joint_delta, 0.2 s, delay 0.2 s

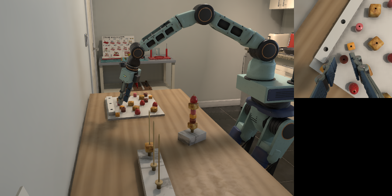R joints 3 57 -3 67 -13 42 45, 728 -121 84, 25 -22 -94, -66 -76 0, 37. Torso joints 406. Base. Camera 794 1160 504, -14 -94 -31, -99 15 -1

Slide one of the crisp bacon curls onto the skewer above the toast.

R497508497505498487505500
